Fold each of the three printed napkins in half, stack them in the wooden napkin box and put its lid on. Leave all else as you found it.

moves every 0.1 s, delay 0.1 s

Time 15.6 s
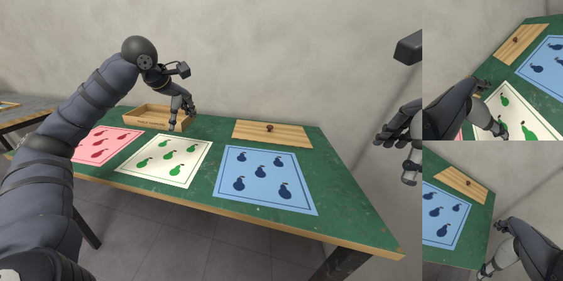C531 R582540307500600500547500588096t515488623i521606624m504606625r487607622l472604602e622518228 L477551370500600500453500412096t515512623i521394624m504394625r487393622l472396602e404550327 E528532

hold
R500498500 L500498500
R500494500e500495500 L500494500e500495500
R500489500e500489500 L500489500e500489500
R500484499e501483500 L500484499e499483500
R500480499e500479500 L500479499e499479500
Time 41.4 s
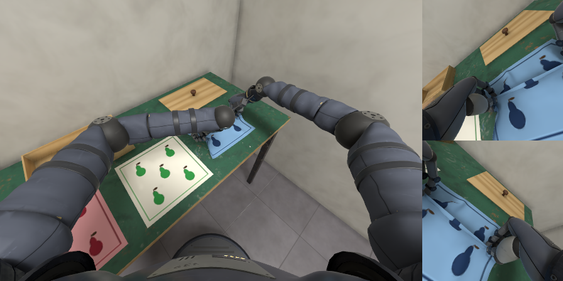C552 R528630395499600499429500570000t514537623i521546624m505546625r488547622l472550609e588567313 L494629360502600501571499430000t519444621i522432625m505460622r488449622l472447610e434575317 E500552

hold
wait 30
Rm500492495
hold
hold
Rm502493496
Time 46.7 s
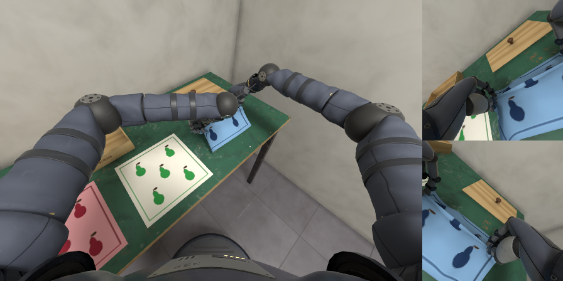C552 R527613396497600503429496570000t513537623i521546624m503546625r488547622l472550609e590560313 L492613361497600503571504430000t519444621i522432625m505460622r488449622l472447610e434557321 E500552

R497466503502500502500 L496466504502500502500e501458501
R496468504502500502500 L496468504502500502500e500464499
R496475504502500502500 L496475504
R496484503 L496484503501500501500
R498492502 L498492502500500501500
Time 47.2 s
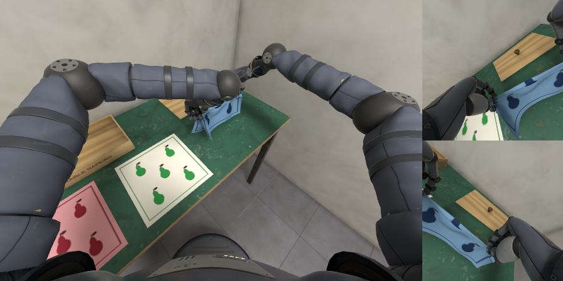C552 R525599398494600506429492570000t513537623i521546624m503546625r488547622l472550609e590554314 L490598363494600506571508430000t519444621i522432625m505460622r488449622l472447610e434541321 E500552

L499497501
hold
hold
hold
hold
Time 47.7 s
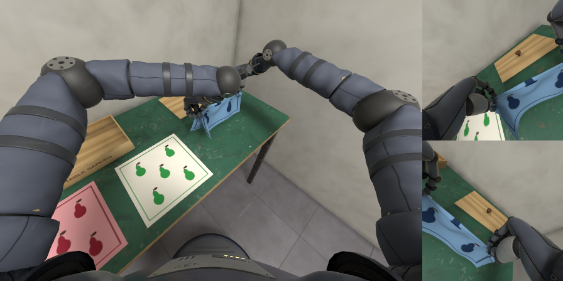C552 R525598398494600506429491570000t513537623i521546624m503546625r488547622l472550609e590554314 L490597363494600506571509430000t519444621i522432625m505460622r488449622l472447610e434541321 E500552

hold
B500500504
B500500513
B500500525
R497500500 L498500500 B500500536
B500500547
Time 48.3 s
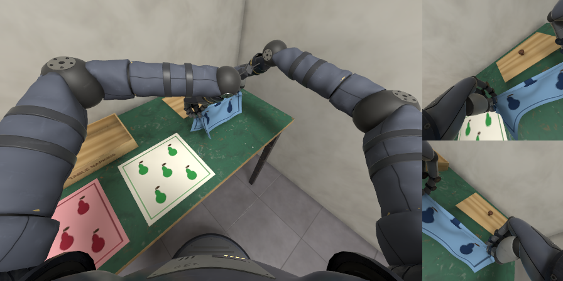C552 R525598398494600506429491570000t513537623i521546624m503546625r488547622l472550609e590554314 L490597363493600506571509430000t519444621i522432625m505460622r488449622l472447610e434541321 E500552

L498500500 B500500556
R498499500 B500500564
L499500499 B500500570
B500500575
B500500578
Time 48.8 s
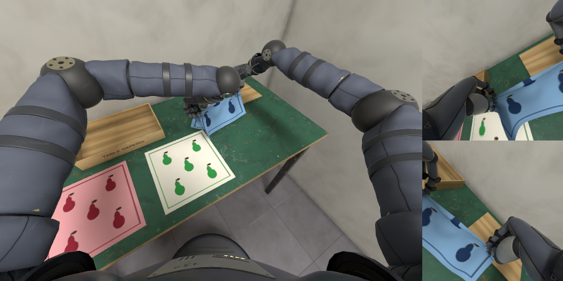C552 R524598398494600506429491570000t513537623i521546624m503546625r488547622l472550609e589554314 L490598363494600506571509430000t519444621i522432625m505460622r488449622l472447610e434541321 E500552

R499500499500499500500 L499499500500499500500 B500500580
B500500581
B500500579
R500499500 L500500499 B500500576
B500500571
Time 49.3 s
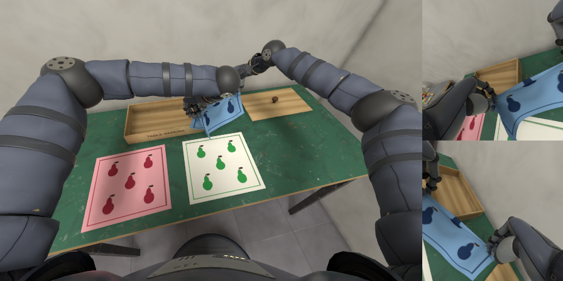C552 R524598398494600506428492569000t512538623i521546624m503546625r488547622l472550609e587554317 L490597363494600506572508431000t520444621i522432625m505459622r488449622l472447610e431541319 E500552

B500500564
B500500556
B500500548
R502500499 B500500538
L501500500 B500500527
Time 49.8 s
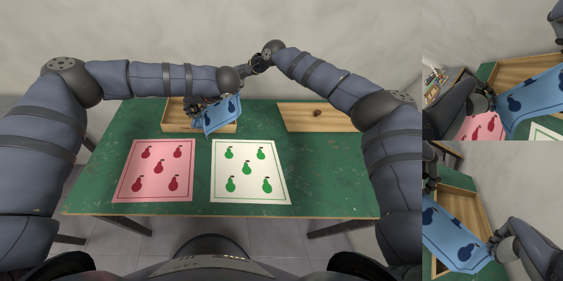C552 R524598398494600506428492569000t512538623i521545624m502546625r488547622l472550609e588554315 L490598363494600506572508431000t520444621i522432625m505459622r488449622l472447610e433541320 E500552

L502499500 B500500515
R503500500 L503499500
hold
hold
hold
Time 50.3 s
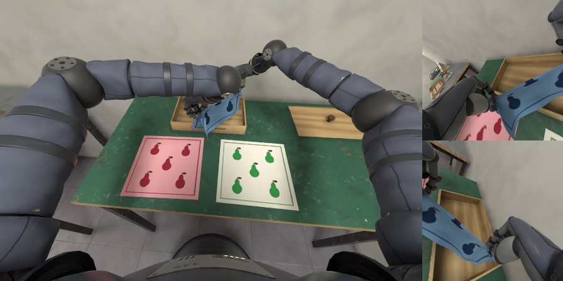C552 R525598398494600506429492569000t512538623i521545624m502546625r488547622l472550609e590554314 L490597363494600506571509431000t520444621i522432625m505459622r488449622l472447610e434541321 E500552

hold
hold
hold
hold
hold
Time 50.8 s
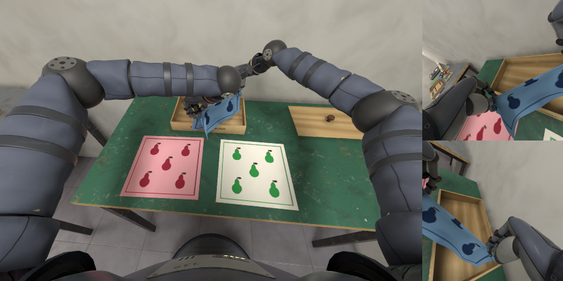C552 R525598398494600506429492569000t512538623i521545624m502546625r488547622l472550609e590554314 L490597363494600506572509431000t520444621i522432625m505459622r488449622l472447610e434541321 E500552

hold
hold
hold
hold
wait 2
R499500492500504500500 L497500498500504500500
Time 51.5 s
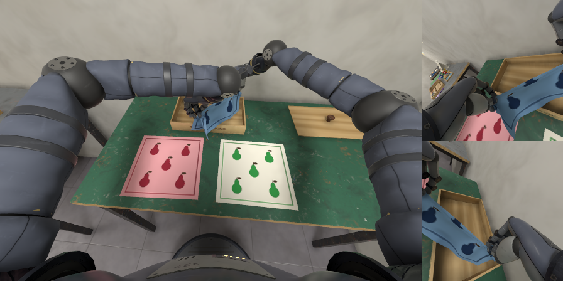C552 R525598398494600506429492569000t512538623i521545624m502546625r488547622l472550609e590554314 L490597363494600506572509431000t520444621i522432625m505459622r488449622l472447610e434541321 E500552

R498499483500508500500 L494500496500508500500
R498499473501513500500 L489499493501513500500
R496499465501516500500 L486499490501516500500
R496499461501518500500 L485499489501518500500
R495499461500519500500 L485500489501519500500
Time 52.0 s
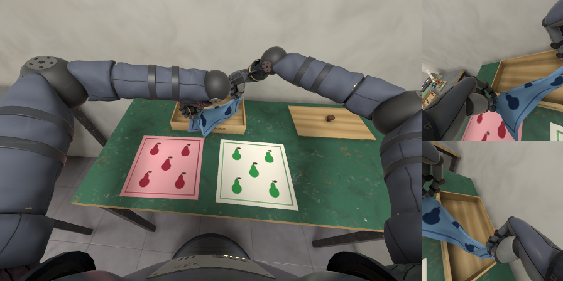C552 R523598386495600508444491582000t512538623i521546624m503546625r488547622l472550609e601550308 L485597360495600508556509418000t520444621i522432625m505459622r488449622l472447610e422540318 E500552

R496500461500519501500 L485500490500519500500
R496499461500519501500e507495495 L485500490500518500500e465494486
R495499461500519500500e502495499 L485500490501518500500
R495499461500519500500e497496502 L485500490501519500500
R495500461500519500500 L484500490500519500500
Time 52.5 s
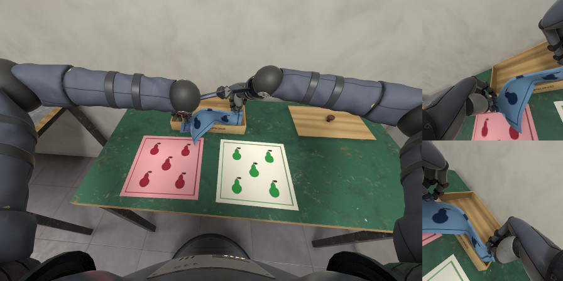C552 R521598365498599511476489596000t513538623i521546624m503546625r488547622l472550609e604549306 L478597355498599511524511404000t519444621i522432625m505459622r488449622l472447610e404538311 E500552

R496500463500519500500 L484500491500519500500
R495501471501517500500 L485501496501517500500
R494504480501514500500 L486504501502513500500
R493506493500509500500 L489506507502508500500
R494507503500505499500 L492507510501504500500
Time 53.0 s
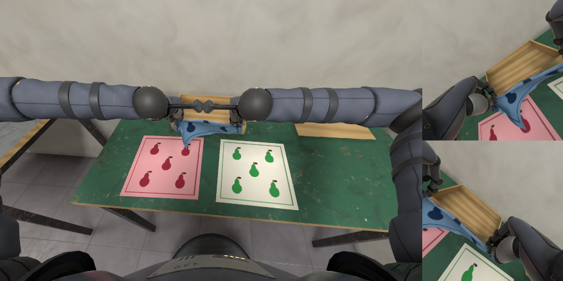C551 R519598350500599514505486599000t513538623i521547624m503546625r488547622l472550609e598550310 L470598353500599513495513401000t519444621i522432625m505459622r488449622l472447610e390540302 E500552

R497505505 L496505508
L499502503500501499500
L500499500
hold
hold
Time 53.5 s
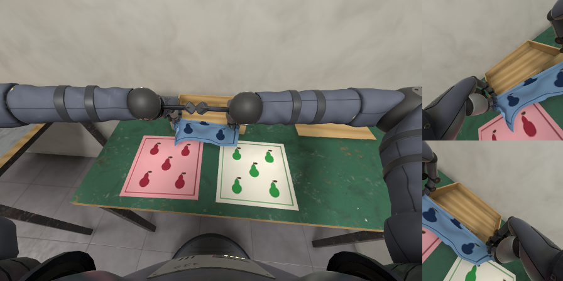C552 R518600351501599513507486599000t514538623i521547624m503546625r488547622l472550609e596550311 L468600355502599514492514401000t519444621i522432625m505459622r488449622l472447610e389541300 E500552

L500500500
hold
hold
hold
hold
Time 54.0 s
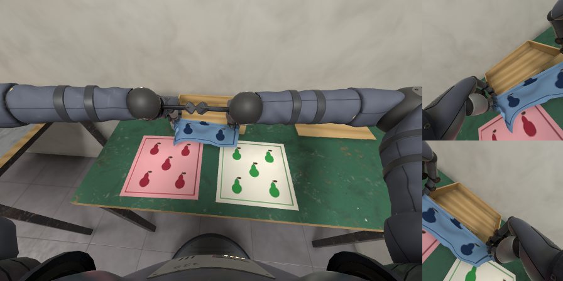C552 R518599351501599513507487599000t514538623i521547624m503546625r488547622l472550609e596550311 L468599355502599514492514401000t519444621i522432625m505459622r488449622l472447610e389541300 E500552

hold
hold
R500501501 L500501501
R500504507501501500500 L500504507
R501509515 L501509516500501501500e507501506
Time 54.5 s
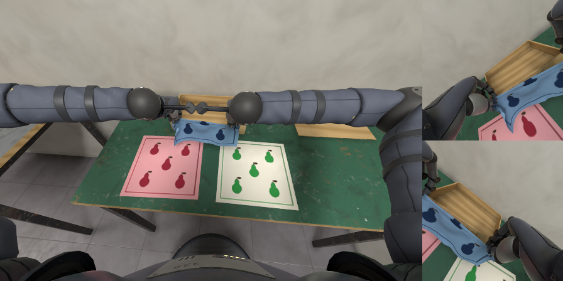C551 R518600353501599514508486599000t514538623i521547624m503546625r488547622l472550609e596551312 L468600357502599514492514401000t519444621i522432625m505459622r488449622l472447610e389542301 E500552

R502513526500502500500 L502513527e510502509
R503516534 L503515535501502500500e511506510
R504516539501501501500 L503517538e513509511
R504515540e493506503 L503516539502500500500e515510512
R504514540502500500500e491506504 L504513539e517510513
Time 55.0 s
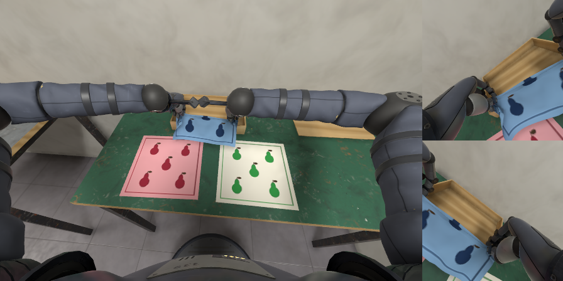C552 R519608370501599514510486598000t513538623i521547624m503546625r488547622l472550609e593554313 L470608374501599514490514402000t519444621i522432625m505459622r488449622l472447610e396544307 E500552

R504512540e489505505 L504512538502500499500e517509513
R504512538502500500500e488507505 L504512536e518509512
R504511537e487507505 L503512535502500500500e519509511
R503512534502500500500e486507505 L503512532502500500500e519510511
R503513532e487507504 L503513530e520510509
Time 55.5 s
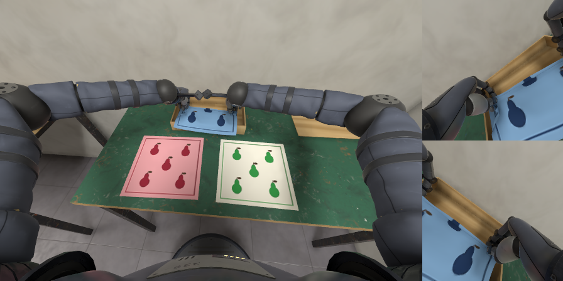C552 R521615390502599516510484598000t513538623i521547624m503546625r488547622l472550609e586558315 L472615393502599516490516402000t519444621i522432625m505459622r488449622l472447610e407550313 E500552

R503514529 L503514527
R503514526 L503514524
R502514523 L502514522
R501514520 L502514520
R501514517 L501514517
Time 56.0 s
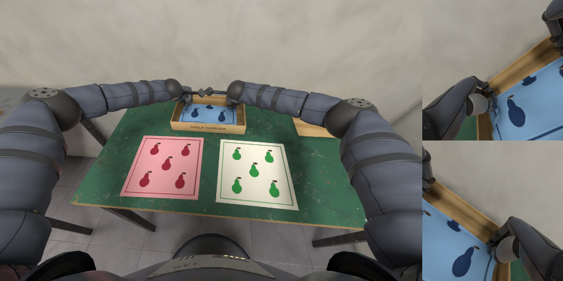C552 R523622404502599517510483598000t513538623i521547624m503546625r488547622l472550609e578562317 L473622406502599517490517402000t519444621i522432625m505459622r488449622l472447610e417555317 E500552

R501515515 L501515515
R501514512 L501514512
R501513509 L501514509
R501511506 L501511506
R501508503 L501508503
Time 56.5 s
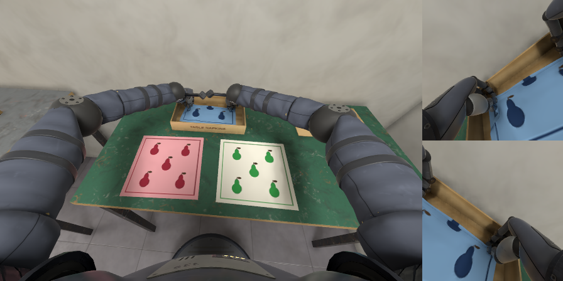C552 R523630410502599517510483598000t513538623i521547624m503546625r488547622l472550609e572567318 L474630412502599517490517402000t519444621i522432625m505459622r488449622l472447610e424561318 E500552

hold
hold
L500500499
R500500500
hold
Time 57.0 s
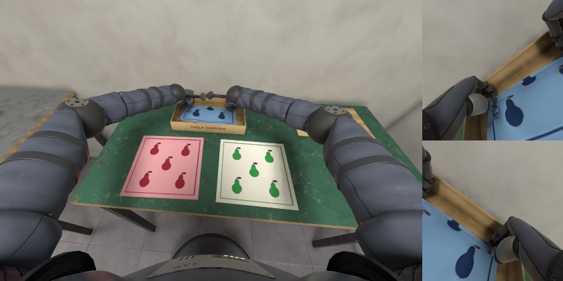C552 R523631410502599517510483598000t513538623i521547624m503546625r488547622l472550609e571568318 L474631412502599517490517402000t519444621i522432625m505459622r488449622l472447610e424562318 E500552

Rt505525489i498486493m502494496r500501500l500500501 Lt499484491m500500499r500499500
R500499500t503513495i499497498m501502499r499506500l499507501 L500499500t498499498i499509498m499491502r500493500l499494500
R500498500t502496500i500513502m500515501r499513500l499513501 L500498500t496520503i499503500m499479504r500489500l500491500
R500497500t502487502i500520501m500517501r499519500l500519500 Lt496528503i499499500m499476504r500487500l500484500
Rt502484502i500519500m501514500r500515500 L500498500t496529503m500480503
Rt500489501i500512499m501511500r501509500l501508499 Lt498520501m500487501r500492500
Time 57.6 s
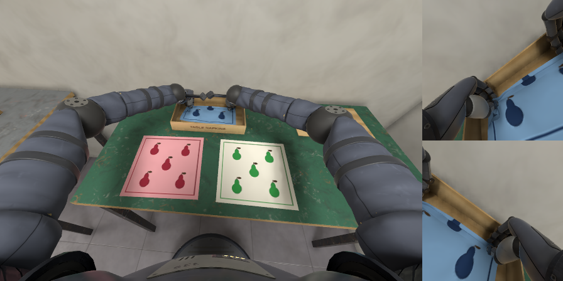C552 R523630410502599517510483598015t515531624i521562626m503561625r486563622l471566610e572567318 L474631412502599517490517402014t516464624i521433625m504439625r488437622l472434610e424562318 E500552

Rt500496500i500504500m501506500r501504500l501503499 Lt499507500m500495500
Lt500501500l500499500
Ri500499500
Rt500501500
hold
R500498499t500494500i500507500m500507500r500507500l500507500 L500498499t500507500i500493500m500493500r500492500l500492500e500496501
R500493498t500485500i500515500m500515500r500512500l500515500e503493501 L500493498t500515500i500484500m500485500r500485500l500484500e497492500
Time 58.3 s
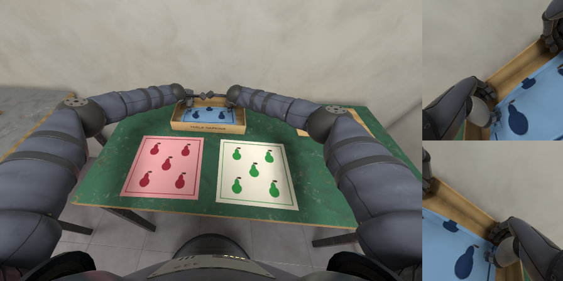C552 R523630410502599517510483598029t515525624i521569625m504569625r487570622l472571609e572567318 L474630412502599517490517402030t515476624i521431625m504431625r488431622l472429610e424561319 E500552

R500487496t500485500i500514500m500514500r500512500e506489501 L499487496i500486500r500488500
R499479493499500500500r500509500 L499480494499500500500m500492500r500492500
R499474490497499500500l501502500 L499473492498499500500
R499469487495499501500t500499500l500501500 L500469490495499500500
R502470482494499501500l500501500 L503470485494499500500
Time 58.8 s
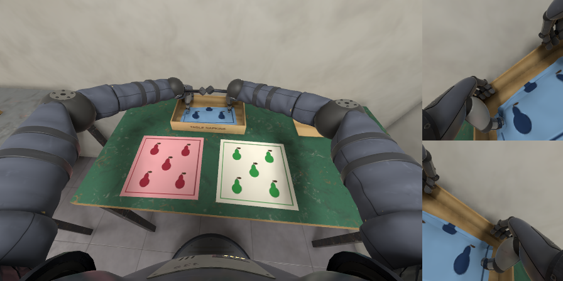C552 R523622407502599515510484598060t515509624i521584625m504584625r487584622l472586609e575562318 L474622410502599516491516402059t515490624i521416625m504416625r488416622l472413610e421556318 E500552

R509476473495499500500 L509476477494499501500e492480499
R516485465496499500500 L516485467495499501500
R522493458497499500500 L522494459
R525500454497500500500e542495481 L526500454498501500500e494491498
R526502452497500501500e541496478 L526501453498501500500
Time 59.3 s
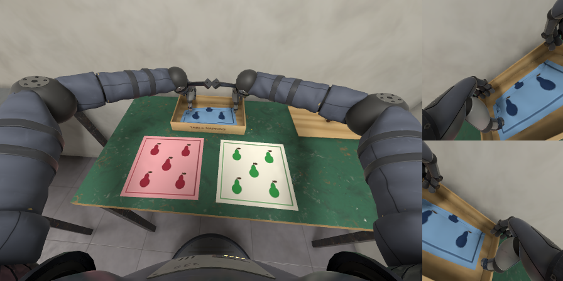C552 R529612392501600508508492599060t515509624i521584625m504584625r487585622l472587609e590556314 L479613395501600508492508401060t515490624i521416625m504416625r488415622l472413610e416548317 E500552

R527502452497500501500e540497475 L526501453497500500500
R527502452e538497473 L527501453
R527503452498500500500e536498471 L528502453498500501500
R526503453497501500500e532499471 L527502453498501501500
R525504455e531499469 L525503455498501500500
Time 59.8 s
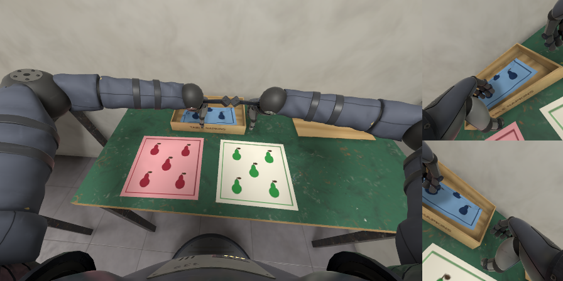C552 R544613363500600505508495600060t515509624i521584625m504584625r487585622l472587609e615554297 L495613368500600505492505400060t515490624i521416625m504416625r488415622l472413610e418544318 E500552

R524507457498500500500 L523506458498500500500
R522511461498500500500 L521511462498500500500
R519515465498500500500 L520514465
R518517467 L519517467
R518517468 L518518468499500500500e521510505
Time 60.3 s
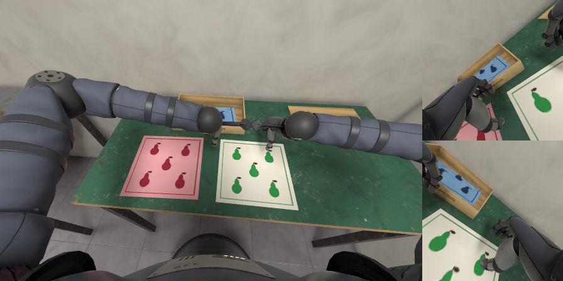C552 R555618342500600502509498600060t515509624i521584625m504584625r487585622l472587609e627556281 L506618347501600502491502400060t515490624i521416625m504416625r488415622l472413610e426549320 E500552

R518517467499500500500 L517517468
R517517468498500500500e513500472 L517516468499500501500
R515515471 L516515471
R512513478 L513512478499501500500
R508509485 L508509485
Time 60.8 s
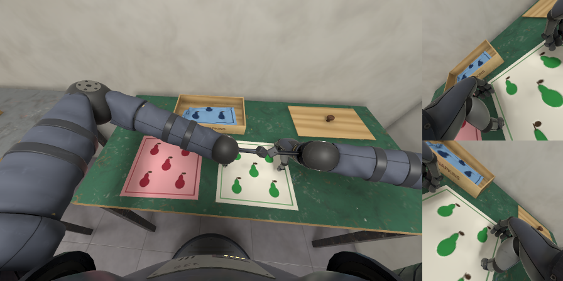C552 R564627326500600501509499600060t515509624i521584625m504584625r487585622l472587609e633557266 L515627331500600501491501400060t515491624i521416625m504416625r488415622l472413610e438555321 E500552

R504503493 L503504493
R501501498
hold
hold
R501507499500501500500 L501508500
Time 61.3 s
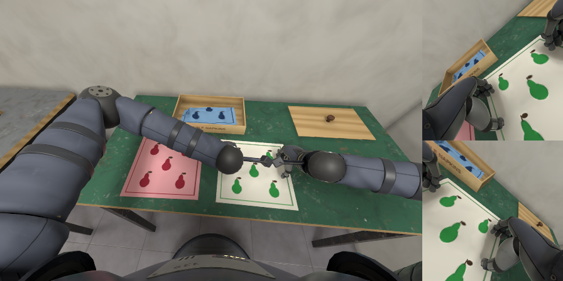C552 R566628323500600500509500600060t515509624i521584625m504584625r487585622l472587609e634557264 L517628328500600500491500400060t515491624i521416625m504416625r488415622l472413610e439556321 E500552

R502514499 L502514500
R502515499 L502515500500501499500
R500511500 L501511501
R499507500 L499508500500500500500
R500505500 L499505500
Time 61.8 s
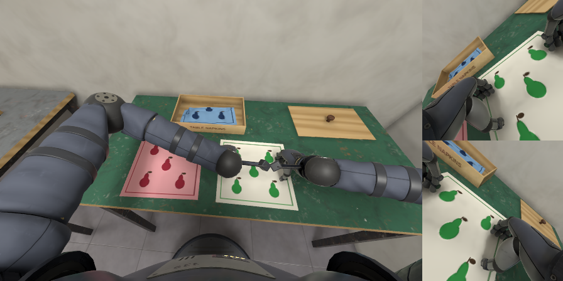C552 R566634323500600501510499600060t515509624i521584625m504584625r487585622l472587609e634559265 L517634328501600501490501401060t515491624i521416625m504416625r488415622l472413610e440560321 E500552

hold
hold
hold
R496504500t500505500i500495500m500495500r500495500l500494500 L495504500499500500500t500494500i500505500m500504500r500505500l500504500
R492504501 L491504500
R489504501499500501500i500495500r500495500l500495500 L488504501i500505500r500505500e491497500
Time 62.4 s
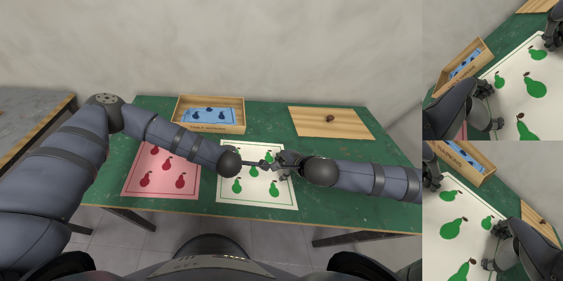C551 R566634324500600501510499600058t513509624i521581625m503583625r487582622l472583609e633560267 L517634328501600500490501401057t516489624i521418625m505416625r488418622l472416610e438560321 E500552

R487504501i500495500m501495500r500495500l500494500 L486504502t498495500i500505500m499504500r500505500l500503500
R486503501t504505500i500495500m501495500r500495500l500494500 L485504502i500505500m499504500r500505500l500503500
R486503501t504505500i500495500m501495500r500494500l500494500e494502514 L485504502t497496500i500505500m500504500r500505500l500503500
R487504501t504505500i500495500m500496500r500494499l500494500 L486504502499500500500t496496500i499505500m500504501r500506500l500503500
R490503501t504505500i501496500m500496500r500494499l500495500 L488504502t496496500i499505500m500504501r500506500l500503500
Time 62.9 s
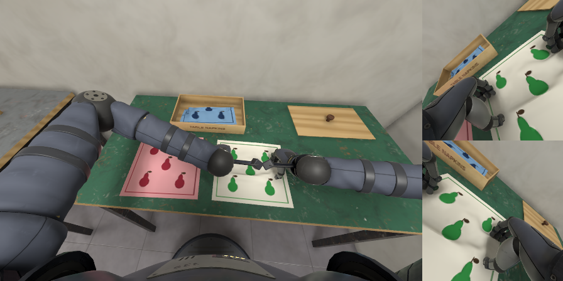C551 R560634324499600500510500600047t512514624i520575625m504576625r487574622l472574609e630561273 L511634329502600500490500401046t519484624i522424625m504423625r488426622l472420610e432558321 E500552

R496503500499500501500t504505500i501496500m500496500r500494500l500495500 L495504501t497496500i499504500m500504500r500506500l500503500
R502503499t503505500i501496500m500496500l500495500 L501504500t498496500i500504500m500504500r500506500l500503500
R508503498t502505500i500496500m500496500r500495500l500495500 L506504499t499495500i500504500m500504500r500506500l500504500
R511504498t501505500i500495500m500496500r500495500l500495500 L510504498i500505500m500504500r500506500
R513504498t500504501i500495500m500496501r500495500l501495500 L512504497t500493500m500504500r500506500l500504500
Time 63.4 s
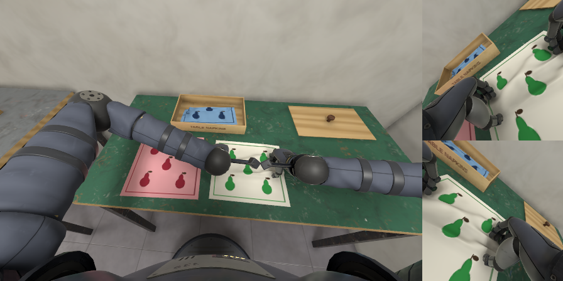C551 R561634324498600500510500600036t515520624i521571625m504570625r487565622l472566609e632560270 L512633329502600500490500400039t514482625i520429625m504428625r488436622l472426610e435559321 E500552

R514504498t499504501i500495500m500496501r500495500l501495500 L513504498t502493500i501505500m500504500r500506500l500504500
R514504498t499505500i499495500m500495500r500495500l500495500 L513504498t502494500i501505500m500504500r500506500l500504500
R512504499t497506500i500494500m500495500r500495500l500495500 L511504498t503493500i501505500m500504500r500506500l500505500
R506504500t497506500i500494500m500495500r500495500l500495500 L505504499t504493500i500505500m500504500r500506499l500506500e505501500
R499504501t497506500i500494500m500495500r500495500l500495500 L498504500t504493500i500505500m500504500r500506499l500506500e497499500
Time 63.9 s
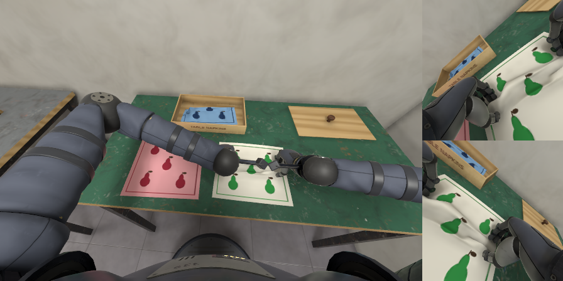C551 R565634323498600500510500600024t518525625i521565626m504564625r487558622l472558609e634559266 L516633329501600500490500400026t511476624i521435625m504434625r488444622l472431610e438560321 E500552

R494504501t497507499i499493499m500495500r500495500l500495500 L493504501t504493500i500505500m500504501r500506500l500506500e491498500
R491504501t498504499i500497499m500495500r500494500l500495500 L489504501t502493500i500506500m500504501r500505500l500506500e491500499
R489504501i500499499m500495500r500494500l500495500 L487504500t501494500i500501500m500505500l500506500e490500499
R488504502m500495500 L485504501t500494500m500506500l501506500e489498499
R487503502m500495500 L486504501t500494500m500506500l501507500
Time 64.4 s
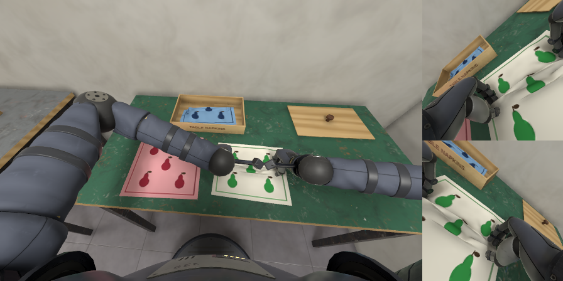C551 R561634324499600500510500599015t510528624i521560625m504555625r487549622l472550609e631561271 L512634329502600500490500401010t516466625i522439626m504442625r488453621l472442610e433558321 E500552

R489503502m500495500 L488504502t498494500m500505500l500506499
R494500501m500495500r500499500 L493501501t498494500m500505500l500506499
R499497500m500495500 L497498501t497494500m500505500
R501493500t503513497i500495499m500499499r500503500l500504500 L500493501t497499499m500505500
R502489499t503524492i499489496m501497497l500503500 L502489500t499493498i499505499m500502499r500498500l500498500
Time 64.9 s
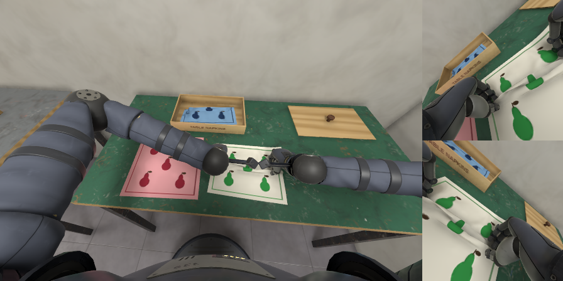C552 R559633324499600499510501600010t514530624i521560625m504548625r487547622l472549609e630561273 L509633329502600499490499401000t516459625i522438626m504449626r488453621l472451609e431558320 E500552

R502488499t503530488i499485494m501495496r500502500 L501489499t501481492i499512496m500505496l500498500
R500490500 L500491499t502471486i499516494m500507495
Rt502520491 L500494500t502470485i499515494m501509495
R500498500t502520491m500492497r500499500l500499500 Lm501508496
Ri499488495m500492496 L500500500
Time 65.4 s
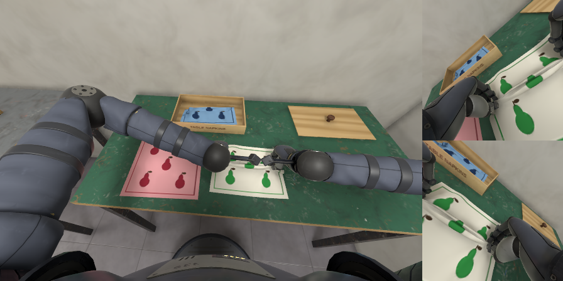C552 R559629324498600500510501600000t517543622i521555624m505549625r487550622l472552609e631559271 L510628329502600499490499401000t517455624i521441625m504450625r488451621l472449609e431555321 E500552

Rt502520490m500491496r500498500l501498500
Rt502521490i500487495
Ri500486495
Rl500499500
Rt502521490i499486495m502492496r500499500
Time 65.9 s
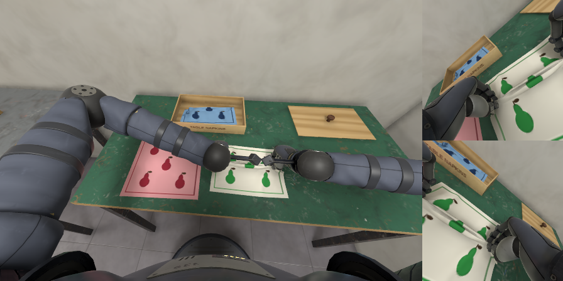C552 R559629324498600500510501600000t516543622i521555624m503547625r487547622l473549609e631559271 L510628329501600499490499401000t517455624i521441625m504450625r488451621l472449609e431555320 E500552

Rt502522490
Ri499486494
Ri499485494
Rt502522489
hold
Rt502522489
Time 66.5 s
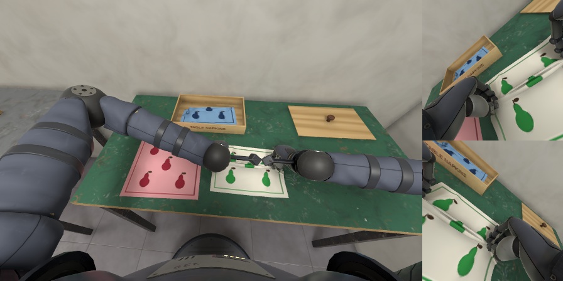C552 R559629324498600500510501600000t517544622i523554625m502547625r487547622l472549609e631559271 L510628329501600499490499401000t517455624i521441625m504450625r488451621l472449609e431555321 E500552

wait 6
R500495501 L500495500
R500489501 L500489501501500500500
R500482502501500499500 L500483502e499486501
R499477502502500499500e500490501 L500478502502500501500
R500472503503500499500 L501472502502500501500
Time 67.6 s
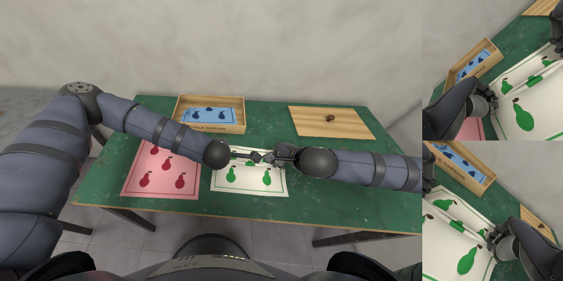C552 R559622324499600500510500600000t517544622i523554625m502547625r487547622l472549609e632556271 L510622329501600501490501400000t517455624i521441625m504450625r488451621l472449609e431549321 E500552

R500468503503500499500 L501468503503500500500
R499467503503500499500 L499467504503500500500
R497465505503500499500 L497464505503500500500
R491466509503499499500 L491466508503499500500
R484469513502498500500 L484470511503498500500
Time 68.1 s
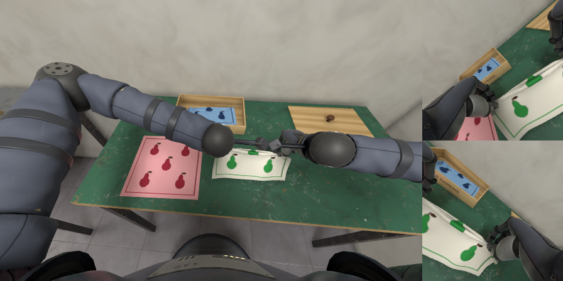C552 R559606327501600506510494599000t517544622i523554625m502547625r487547622l472549609e631552272 L509606332501600506490506401000t517455624i521441625m504450625r488451621l472449609e428540320 E500552

R473477517502498500500e482490534 L473478514e469485491
R464486519502499500500e474491544 L463486517502499500500e461490487
R457493520502500499500 L457493518e455495483
R454498519502500499500 L454498518502499500500e453500480
R453501519502500500500 L454501519502500500500e454502477
